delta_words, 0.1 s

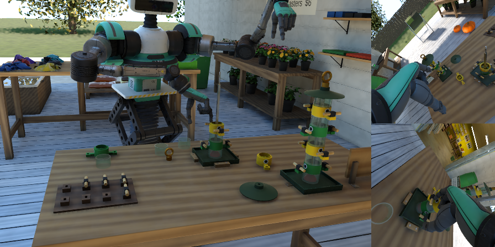R 72 400 1284, 12 95 -29, 97 -5 23, 48, tips 15 4 124, 12 90 125, 7 44 74, -10 40 66, -21 40 59. L 366 65 1344, 0 100 -1, -7 1 100, 72, tips 15 12 123, 15 -106 124, 6 -43 74, -10 -40 66, -21 -39 60. Base. Camera 546, 1 31 95, 100 -3 0

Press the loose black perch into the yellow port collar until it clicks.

R left 1 down 12 near 2 tipleft 3 close 1t500500500i506497502m500500500r500500500l500500499 L right 2 down 1 near 2 tipaway 0 close 1t500500500i500500500m500500500r500500500l500500500 B500500500
